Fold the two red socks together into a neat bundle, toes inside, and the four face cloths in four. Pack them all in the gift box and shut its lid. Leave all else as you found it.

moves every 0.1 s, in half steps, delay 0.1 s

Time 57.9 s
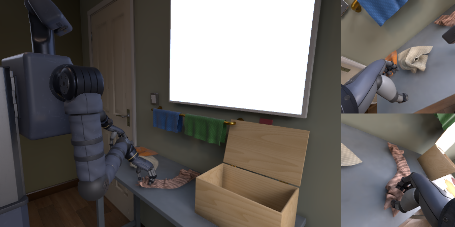C509 R472624479503600500600497501028t515524625i521567625m504567625r487566621l473569610e439586398 L423596531501600500427500432073t515497625i521409626m504409625r488408622l472407608e327546538

R504504499t500506500i500495500m500496500r500495500l500495500
R504506499t500506500i500495500m500495500
R506506500t500506500i500494500m500495500r500495500l500495500
R504504499t500506500m500495501
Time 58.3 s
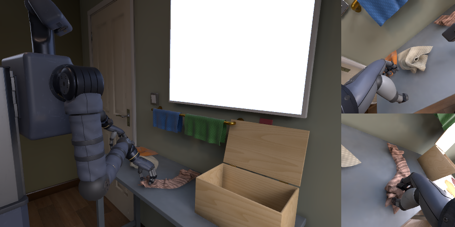C509 R473624479503600500600497501016t515531625i521561626m504562625r487561621l472563610e439586398 L423596531501600500427500432073t515497625i521409626m504409625r488408622l472407608e327546538

R504506499t501509497i500495498m500498499r500494500l500494500
R504506499t502517494i500491497m500496498r500494500l500494500
R504506499t502523491i499488496m501494498r500495500l500494500
R504504499t502520492
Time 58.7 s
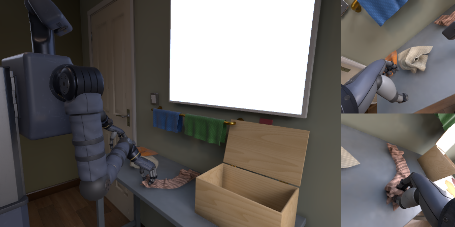C509 R474624479502600500600498502004t516538624i521556625m504557624r487555622l472557610e440586398 L423596531501600500427500432073t515497625i521409626m504409625r488408622l472407608e327546538

hold
Rm500496498r500499500
R501506498t502521492i500489496
Rm500496498
hold
Rr500499500
hold
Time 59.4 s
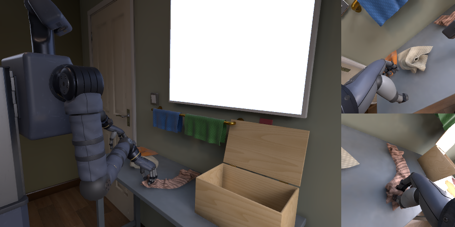C509 R474624479502600500600498502002t516538624i521555625m504556624r487551622l472553610e440586398 L423595531501600500427500432073t515497625i521409626m504409625r488408622l472407608e327546538

Rl500499500
hold
R502500501500500500500
R504492499
R509486498498500499500m500495498
R513476500
R515470500500498500500
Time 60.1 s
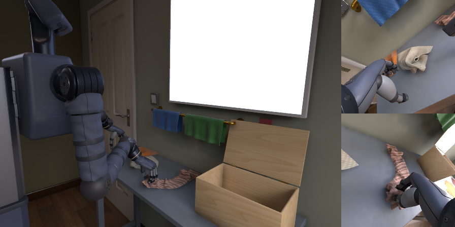C509 R475622479503600500600497502002t516538624i521556625m504556625r487551622l472552610e441586398 L424596531501600500427500432073t515497625i521409626m504409625r488408622l472407608e327546538

R519466499500494500500
R525464501500492500500
R529462500500492500500
R531462501500490500500
